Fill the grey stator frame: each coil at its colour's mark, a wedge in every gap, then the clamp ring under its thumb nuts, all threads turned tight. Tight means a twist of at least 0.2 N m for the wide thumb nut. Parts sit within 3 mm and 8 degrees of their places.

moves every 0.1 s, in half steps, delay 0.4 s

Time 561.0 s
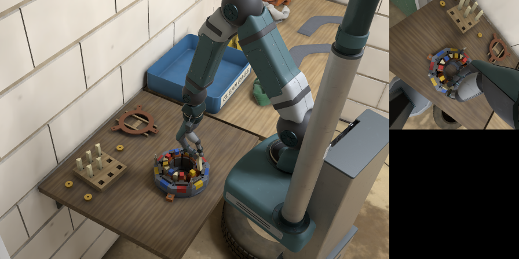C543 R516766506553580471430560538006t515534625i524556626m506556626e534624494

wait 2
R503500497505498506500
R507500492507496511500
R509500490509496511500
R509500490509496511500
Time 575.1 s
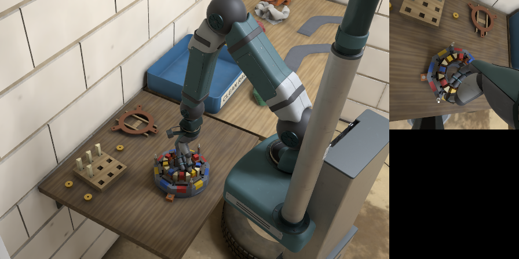C543 R507776501523581446466558574026t515526624i524568626m506567625e526631497

R391484542498540499500
R374498550498546499500
R372500549498548499500
R373500547498550499500
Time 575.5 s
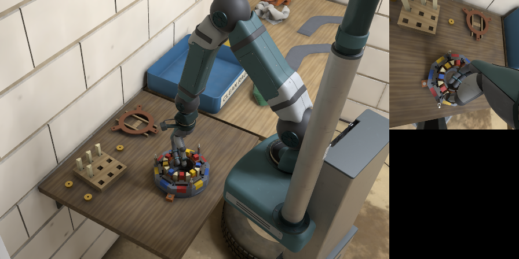C543 R501771503518581445472558576026t515526624i524567626m506567625e528629495

R373500547500550500500
R373500547500550500500
R372502549500552500500
R373508547500552500500
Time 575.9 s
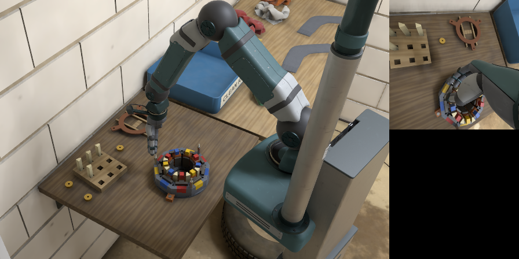C543 R474770513499580440500560580026t515526624i524567626m506567625e521635495

R378516543501548502500
R404526534501538502500
R436530525501526502500
R469520514
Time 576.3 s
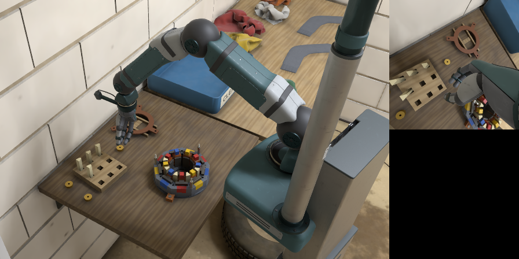C543 R447770523478580444530560574026t515526624i524567626m506567625e511649497

R488508505501504502500
R498500499
hold
R500498500500500500500
